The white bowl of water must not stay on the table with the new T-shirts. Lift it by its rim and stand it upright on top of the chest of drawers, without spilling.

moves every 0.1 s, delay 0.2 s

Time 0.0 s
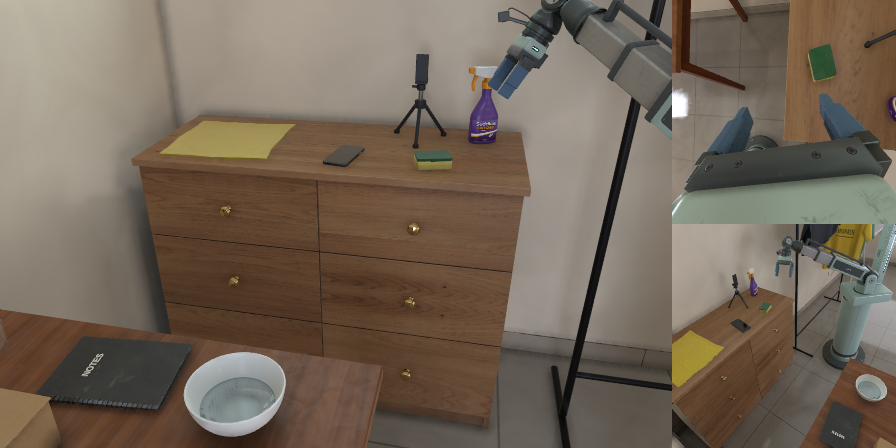C526 R594577580447585496504507600094e634539562

hold
R497500496
R493501490
R486503480501499501500
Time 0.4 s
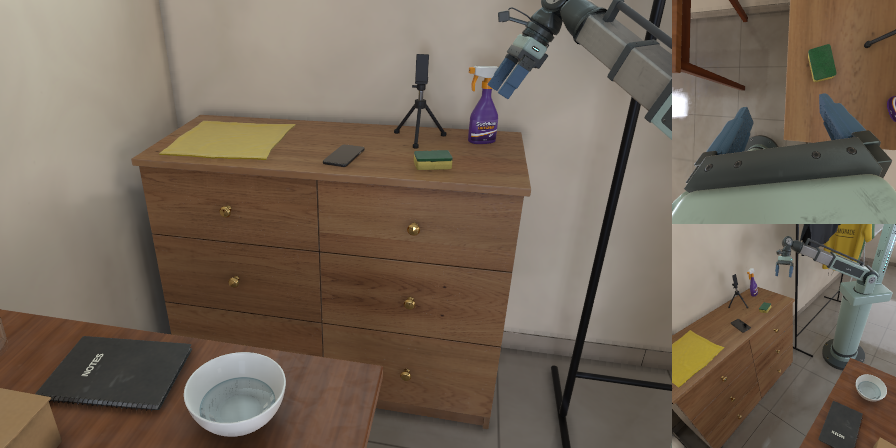C526 R594577580447585496504507600094e634539562

R479504468501498502500
R473505459501497502500
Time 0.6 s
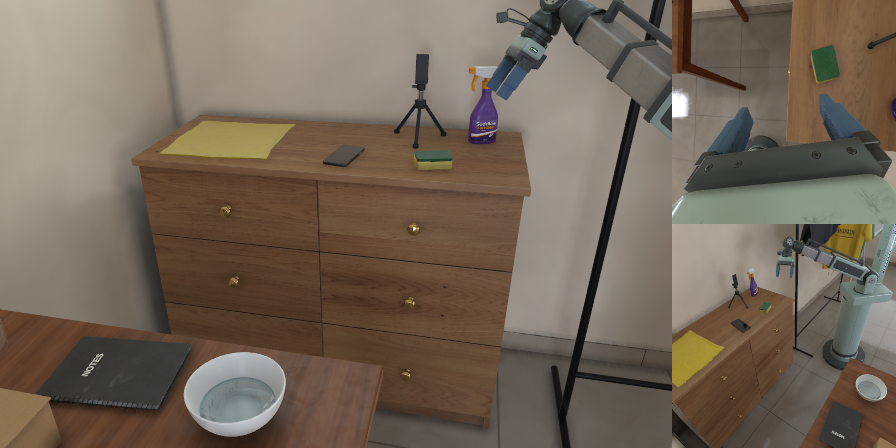C526 R592578577447585496503507600094e633539560

R471506456501497502500
R470506455501497503500
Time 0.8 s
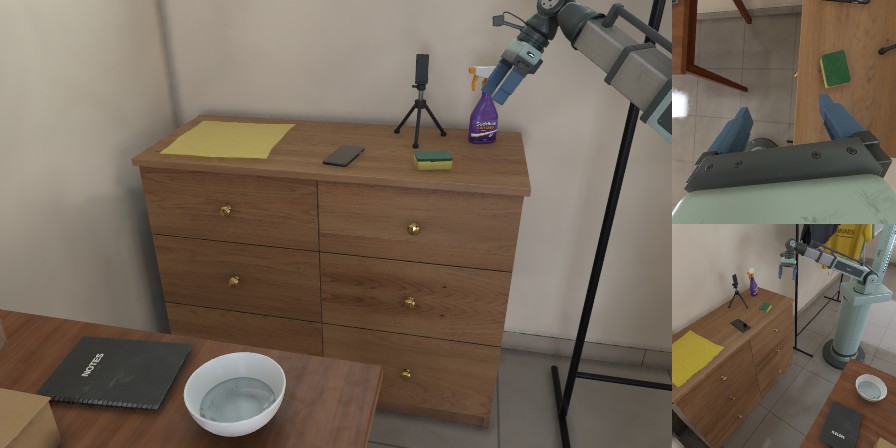C526 R587579570446584496502506600094e630540554

R471506455500497503500
R469507453500497503500
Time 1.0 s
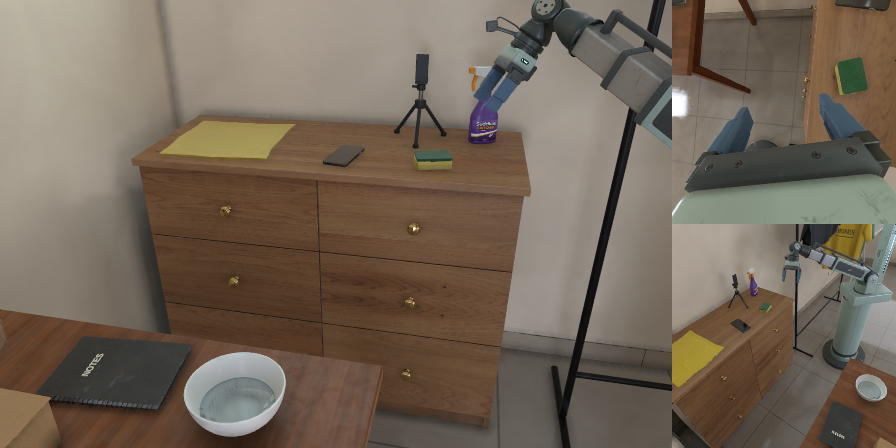C526 R579580558445583496499505600094e623543542

R470508455501497503500
R470508454501497503500
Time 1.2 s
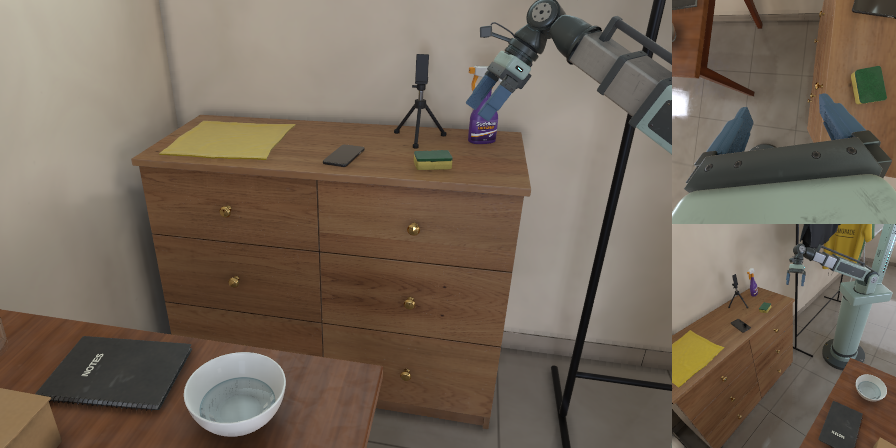C526 R574581550444582495497505600094e621544537

R471508455501497503500
R471508455501497502500
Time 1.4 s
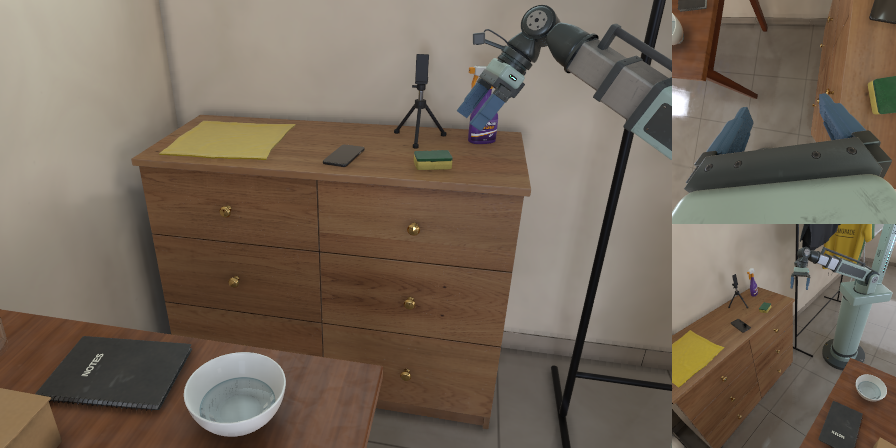C526 R567583540442581494495503600094e617546529

R471509455500497502500
R471509455500497503500
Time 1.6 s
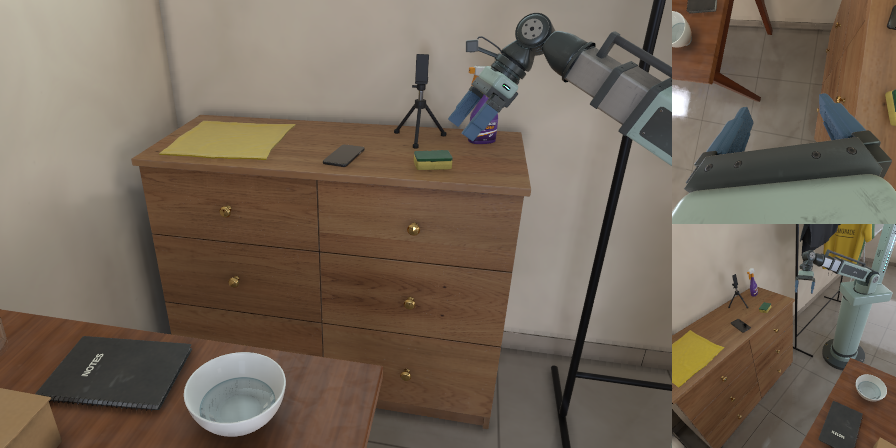C526 R559585528441580494492502600094e610549516

R471510455501497503500
R471510455501497503500
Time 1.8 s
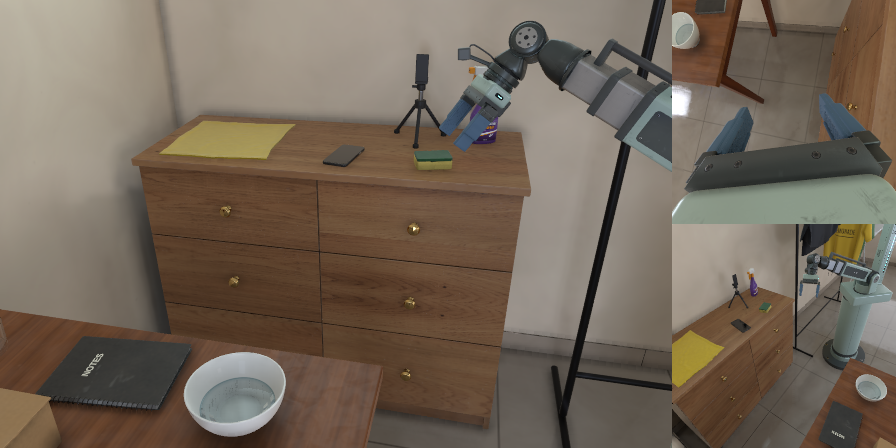C526 R555587521440579493490502600094e608550512

R471510454500497503500
R471510455500497502500
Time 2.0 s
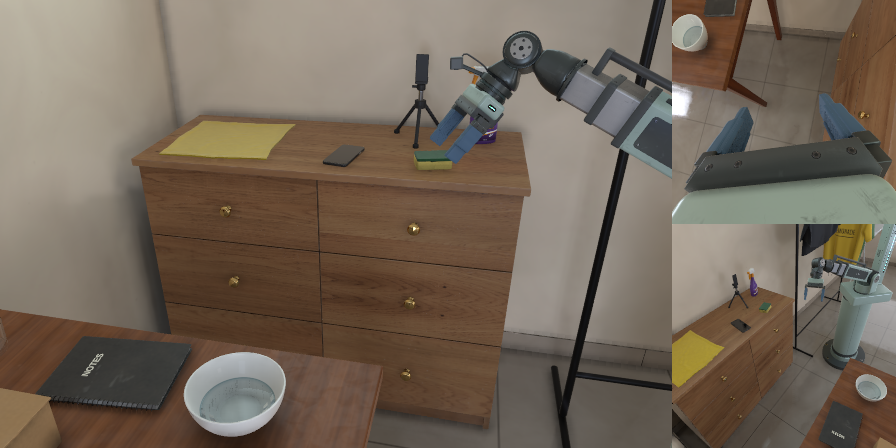C526 R547590508438578492488500599094e601554500

R470511454501497502500
R471510456501497503500
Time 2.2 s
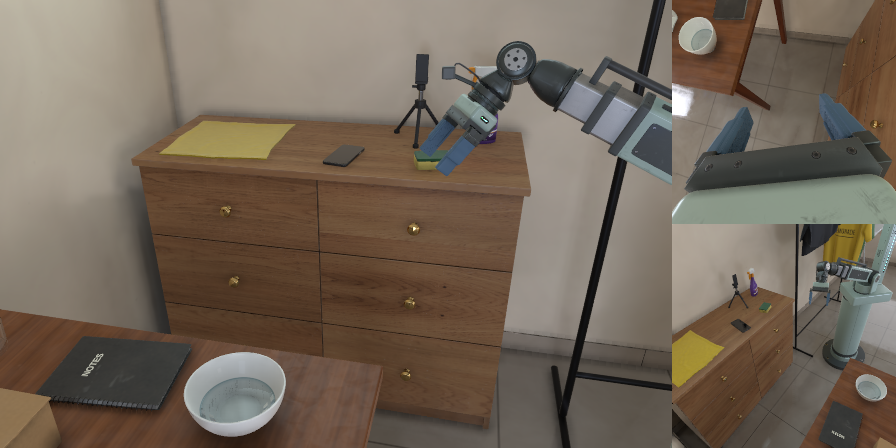C526 R542591501437577491486500599094e600555496

R471511455501497503500
R471512454500497503500
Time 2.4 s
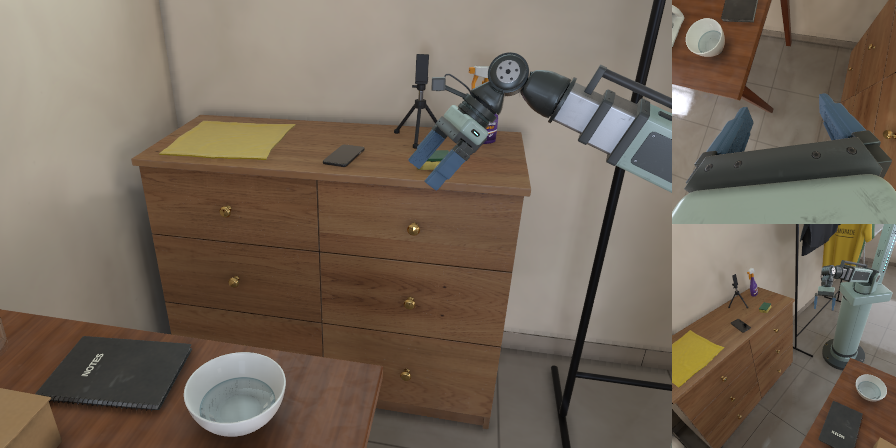C526 R536594491436576491484499599094e594558488

R471511455500497503500
R471511456501497502500
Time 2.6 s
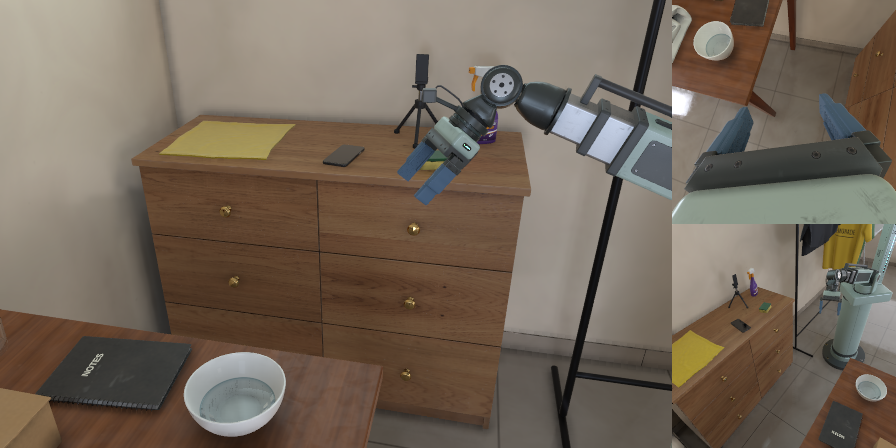C526 R529596481435575490482498598094e590560481

R471512455501497502500
R471513455501497503500
